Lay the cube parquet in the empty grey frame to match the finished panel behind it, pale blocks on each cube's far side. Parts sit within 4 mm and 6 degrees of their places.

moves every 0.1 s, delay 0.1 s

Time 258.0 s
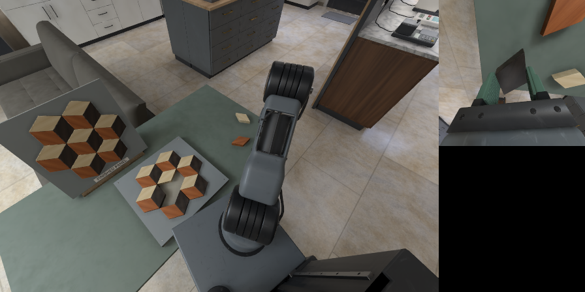C555 R551673392500600500405500532051e536563337

R451496470500484500500
R451500470500483500500
R451501470499483500500
R450500470499483501500
R450500470500484501500
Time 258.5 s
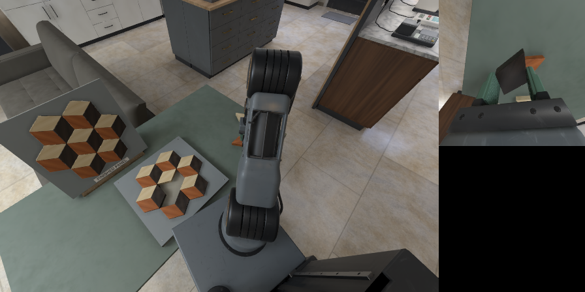C555 R528673378500600499400500505051e523553330

R451500470500484501500
R451500470500484500500
R451500471500483500500
R450500470499483500500
R450500470499484501500
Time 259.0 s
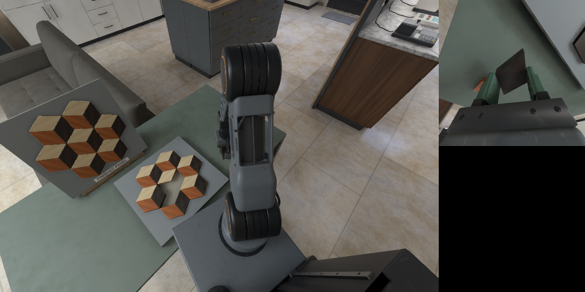C555 R503673363501600500403501475051e510548323

R450500471500484501500
R450500471500483501500
R450500470499483500500
R450501470499483500500
R450503470500484501500
